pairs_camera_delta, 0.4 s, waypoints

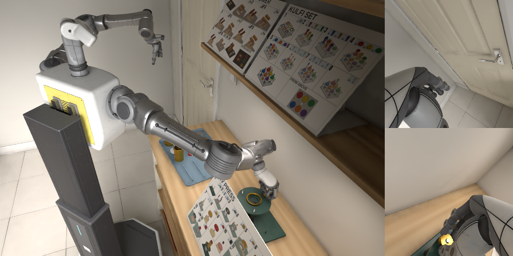R 344 304 1224, -1 80 59, 69 43 -58, 15, tips 16 35 134, 27 65 135, 5 67 135, -11 47 60. L -209 -414 1574, -1 81 59, -16 58 -80, 104, tips 9 10 133, 25 -112 135, 6 -113 135, -11 -113 131. Base. Camera 1083, 1 -81 -59

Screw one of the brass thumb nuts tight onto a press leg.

R: position x=+0 y=+0 z=-1 rotation rx=+0.0 ry=+9.4 rz=+7.0 grip=-14 thumb thumb_x=+3 thumb_y=+33 thumb_z=-14 index index_x=-4 index_y=-14 index_z=-6 middle middle_x=+0 middle_y=-17 middle_z=-8 ring ring_x=+0 ring_y=-1 ring_z=+0 | L: position x=+0 y=+0 z=-1 | base forward=+0 left=+0 turn_left=+0.1
